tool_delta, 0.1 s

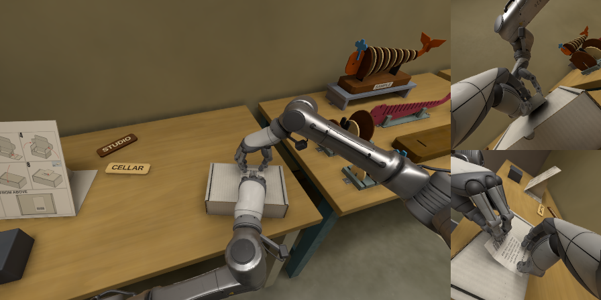R 88 537 472, 0 100 -4, -100 0 7, 35, tips 14 25 134, 25 76 135, 7 76 135, -11 77 131. L 81 527 393, 5 64 76, -14 76 -63, 0, tips 18 -46 133, 26 -59 135, 7 -57 135, -11 -47 60. Base. Head 2 44. Camera 641, 0 70 72, 100 0 0

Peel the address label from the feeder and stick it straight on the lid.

R500500502500500499499t500500500r500500500 L500500500t494489496i499506498m500506497r500500500 B500500500
